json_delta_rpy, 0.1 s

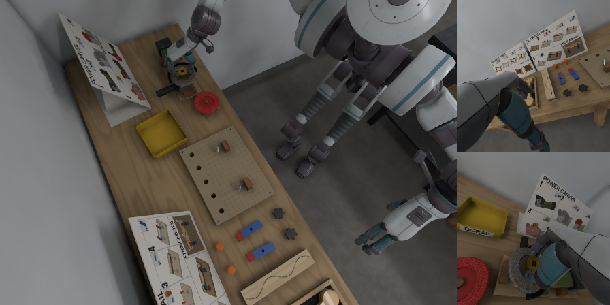R 536 -523 979, 1 -3 -100, 83 -55 2, 32, tips 23 31 153, 34 83 154, 9 83 154. L 549 380 1122, 0 0 -100, -100 0 0, 119, tips 21 14 152, 30 -130 154, 6 -130 154. Base. Camera 925 154 1868, -28 -27 -92, -72 69 1

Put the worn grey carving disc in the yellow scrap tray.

{"right": {"position": {"x": -0.8, "y": 0.5, "z": 1.7}, "grip": 0.14}}
